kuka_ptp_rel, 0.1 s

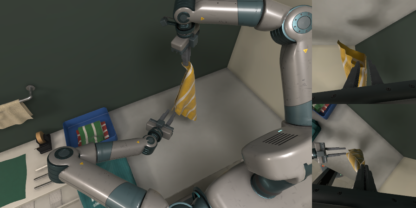R joints 139 12 -114 79 -52 96 28, 593 -73 567, 9 -18 -98, 46 -86 21, 2. L joints 94 44 -122 136 -20 -41 -76, 555 14 272, 59 -76 -29, 79 61 0, 27. Torso joints 785. Base. Camera 47 305 1119, 56 -23 -79, -42 -91 -4

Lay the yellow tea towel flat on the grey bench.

R: GRIP(4.1)
L: PTP_REL {A1 -0.35, A2 -0.97, A3 0.43, A4 -1.30, A5 0.13, A6 0.41, A7 0.31}
L: GRIP(24.4)
